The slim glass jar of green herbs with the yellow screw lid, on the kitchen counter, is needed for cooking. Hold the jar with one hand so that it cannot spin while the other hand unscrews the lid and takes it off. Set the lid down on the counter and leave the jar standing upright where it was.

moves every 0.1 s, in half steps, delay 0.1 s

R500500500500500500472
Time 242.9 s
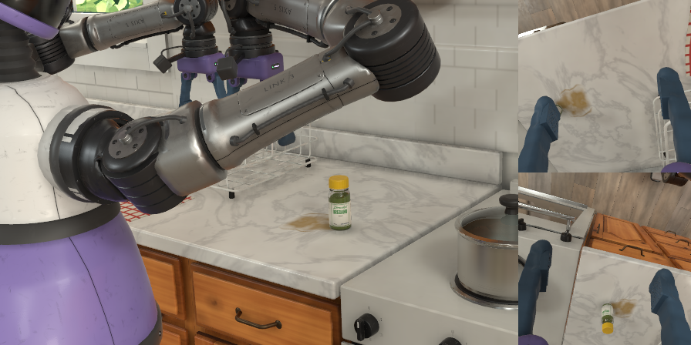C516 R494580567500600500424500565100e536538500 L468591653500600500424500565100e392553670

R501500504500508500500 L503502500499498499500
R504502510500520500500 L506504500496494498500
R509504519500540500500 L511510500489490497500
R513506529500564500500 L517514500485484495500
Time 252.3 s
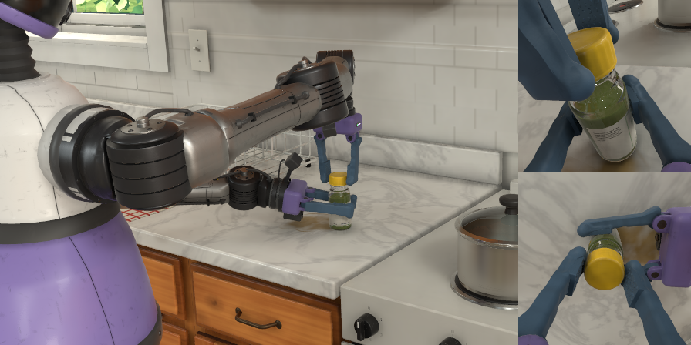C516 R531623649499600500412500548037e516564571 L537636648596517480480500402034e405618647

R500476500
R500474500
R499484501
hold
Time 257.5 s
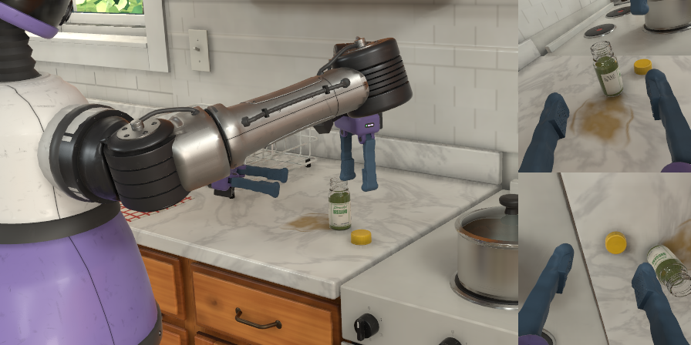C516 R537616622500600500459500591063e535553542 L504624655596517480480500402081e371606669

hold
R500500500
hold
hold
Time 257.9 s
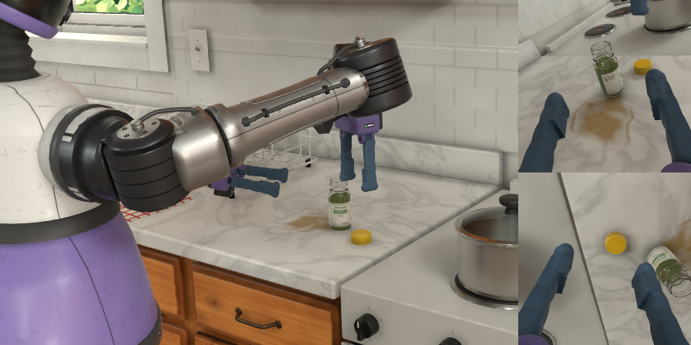C516 R537616622500600500459500591063e535554542 L503624655596517480480500402081e371606669

hold
hold
hold
hold
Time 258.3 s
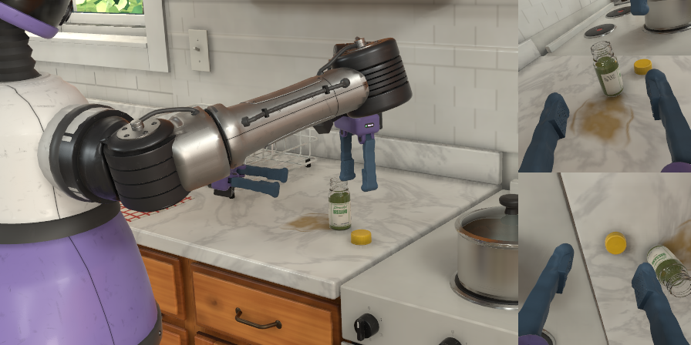C516 R537616622500600500459500591063e535554542 L503624655596517480480500402081e371606669

done
